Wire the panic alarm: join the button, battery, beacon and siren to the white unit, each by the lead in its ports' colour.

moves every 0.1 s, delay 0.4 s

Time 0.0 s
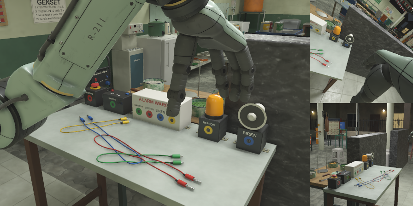C520 R521536362500600500577500563115t519487648i527625649m505626650r484626645e441538352

hold
B503500502
B511500507
B521500513
B532501520
R503502504 B541501526
B547501529
B552501532
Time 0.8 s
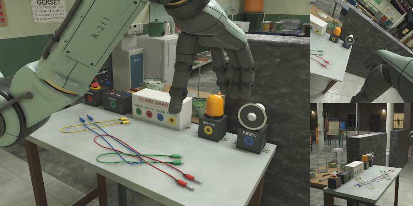C520 R523536365500600500577500564115t519487648i527625649m505626650r484626645e442538354

B556502535
R500500501 B556502536
B555502534
B553502531
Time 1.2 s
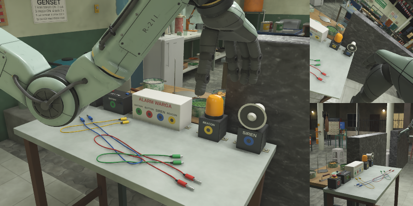C520 R536536394500600500571500570115t519487648i527625649m505626650r484626645e455538372

B548501528
B540501524
B532501521
B522501514
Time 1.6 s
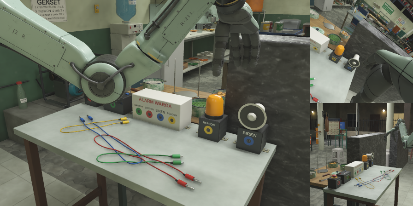C520 R550536432500600500563500578115t519487648i527625649m505626650r484626645e471538402

R498498497 B512500506
hold
hold
hold
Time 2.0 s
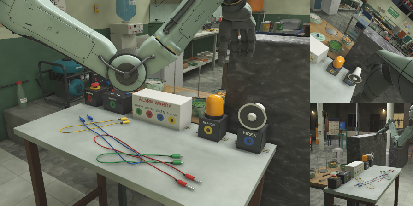C520 R557536458500600500557501582115t519487648i527625649m505626650r484626645e481538424

hold
hold
hold
R500500500
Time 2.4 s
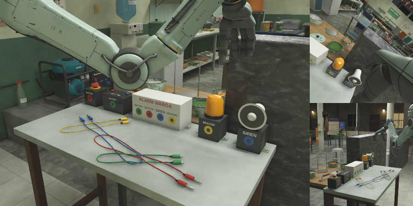C520 R557536459500600500557500582115t519487648i527625649m505626650r484626645e483538427

hold
hold
hold
R500498500
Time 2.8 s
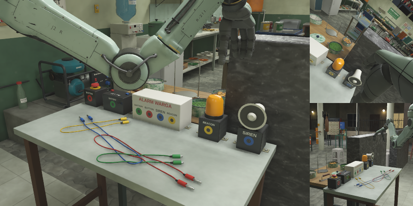C520 R557536460500600500557500582115t519487648i527625649m505626650r484626645e483538427

R500491500e500491500
R500484500e500484500
R499482500e499482500
R499487500e499486500
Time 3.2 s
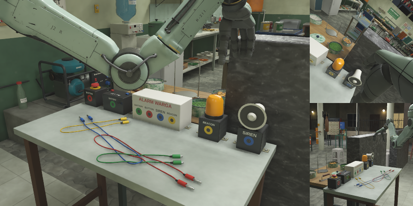C520 R557536460500600500557500582115t519487648i527625649m505626650r484626645e483538428

R500494500
hold
R500500500
hold
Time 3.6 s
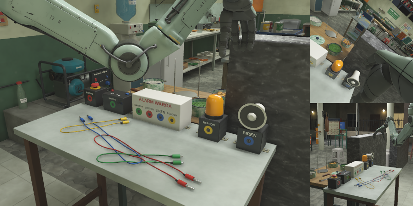C520 R557529460500600500557500582115t519487648i527625649m505626650r484626645e483533428

hold
hold
Ri499500500m500492500r500498500
Ri496500500m500469494r500477500
Ri494500499m501441472r501439484
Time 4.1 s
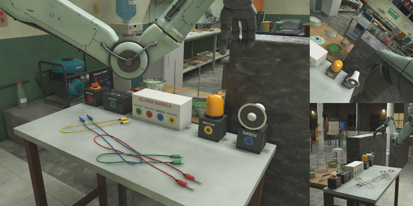C520 R557529460500600500557500582115t519487648i527625649m505626650r484626645e483531427

Ri494500499m502440447r502428449
Rm502464454r502453438
Rr502485455
Rm501497492r501498486
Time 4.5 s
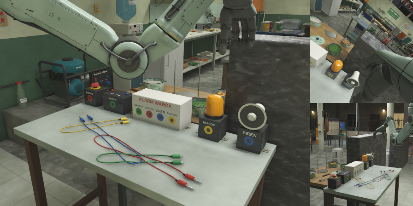C520 R557529460500600500557500582113t519487648i526625649m505613649r484619646e483531427

Rm501499493r501500495
hold
Rm500500497r500501497
hold
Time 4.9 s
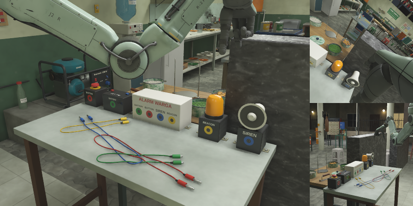C520 R557529460500600500557500582083t519487647i520625648m507554596r486548585e483531427

hold
hold
hold
hold
hold
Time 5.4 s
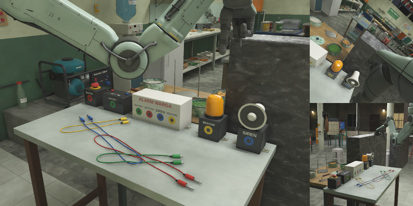C520 R557529460500600500557500582083t519487647i520625648m508553590r487548580e483531427

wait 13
R493500508500503500500t500501501i500492502
R485500516501506500500t500505501i500489502
R476500525503509498500t500508501i500487501
R470499532505511496500t500510501i500489500
R465500535506512496500t500510501i500490500
R464500536506512497500t500507500i500490496
R464500538506512499500t500505499i500489491
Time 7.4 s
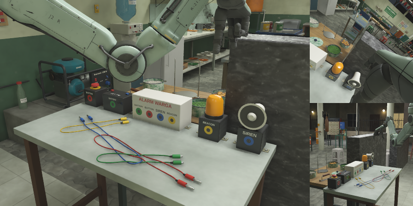C520 R553529464501600501562499579076t519489648i520616650m508553590r487548580e481534430

R464501538506512500500t500503498i501490486
R464503537505512501500t500506500i502491485
R464505536505512502500t500508499i502491490
R464510535505513503500t500509495i502491495
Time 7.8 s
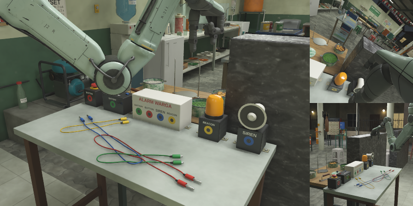C520 R537528480507599510575488565056t520502650i520600648m508553590r487548580e469546438

R464516533504514504500t500511488i501490499
R465522529504516506500t502511482i501495500
R467528526504518508500t502511485i500496500
R469534521503519509500t501510491
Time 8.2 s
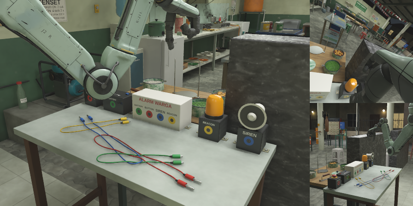C520 R521530497508598517587484548042t520509649i522587631m508553590r487548580e457553449

R471539517502520509500t501509497i500498500
R472541514502521509500t500507499
R473542512502522508500t500503500
R473542512502523506500t500502500
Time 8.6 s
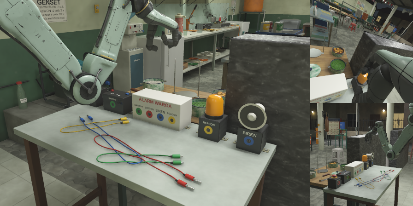C520 R505541509504598521597491522023t522524630i523580630m508553590r487548580e441560456

R473542513503523505500
R472542513504522503500t501502499i501496499m500500499r500500499
R472543512504522501500t500501500i500499500m500499500r500500501
R471543512504522500500t500502499i500498499m500500499r499500500
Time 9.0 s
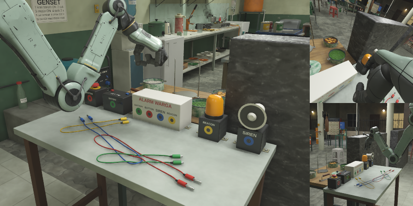C520 R492560515499597524599504488014t522532629i523578631m508553590r487548580e427566455

R471542512505522499500t500501500i500502500m500500501r500500501
R471542512505522498500
R471543512504522498500t500500501i500502501
R471542513504522499500
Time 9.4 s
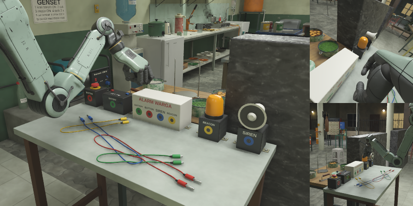C520 R480579521505596529589508455011t522534628i524576630m508552589r487548580e415570451

R472541514504522499500
R473539513504521498500
R475536511503519498500
R481528508503515499500
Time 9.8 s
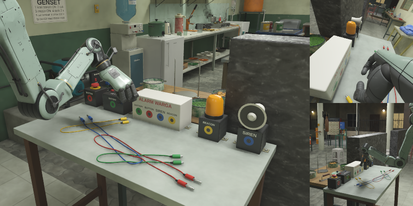C520 R467598526519593531569510429011t522535628i524578630m508552590r487548580e408572450

R487519506502510499500
R494509503501505500500
R498502501
hold
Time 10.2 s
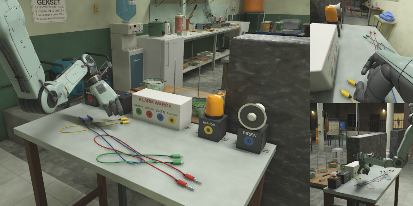C520 R456615531532590528545512411011t522535629i524578631m508552590r487548580e405570456

hold
R509505501500503503500
R518511502499507505500
R520515502499507506500
R518516500499506505500
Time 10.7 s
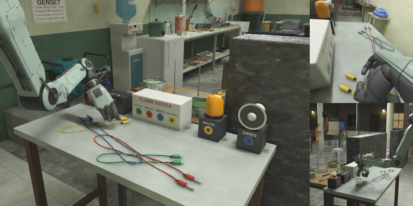C520 R453618532535590527539513409011t522535629i524578631m508552590r487548580e404569459

R513514496499504503500
R507510493499501501500
R504505490496500499500
R504503489493500498500
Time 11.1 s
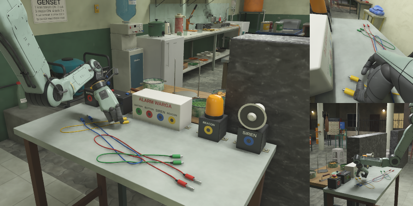C520 R459623533531592524531514406011t522535629i524578631m508552590r487548580e408566464

R503503493492500497500
R501504496492500498500
R500503498495500499500
hold
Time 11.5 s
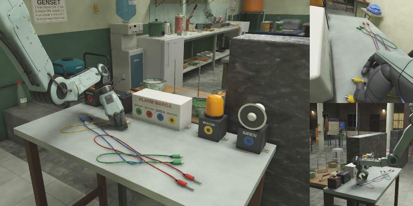C520 R463628530530594519527511404012t522535629i524578631m508552590r487548580e410565465

Rt499499500i499500500
hold
Rt499502500i500498500
R500502500t500505500i501495500
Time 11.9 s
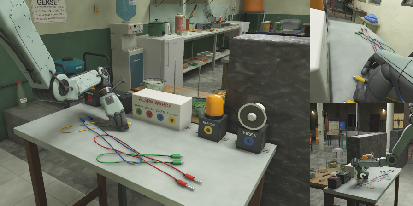C520 R464629527533594510527500404011t523535628i524578630m508552590r487548580e411564469

R500503500
Ri500495500
Rt499502501i500496501
Ri500496501
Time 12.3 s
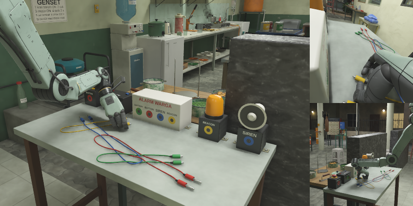C520 R464629527533594509527500404011t523535628i523577630m508552590r487548580e411564469

Rt499502501i500495501
Rt499498500i500499500
Rt501509496i502491495m500500498r500500498
Rt502520490i504482488m500499496r500500496
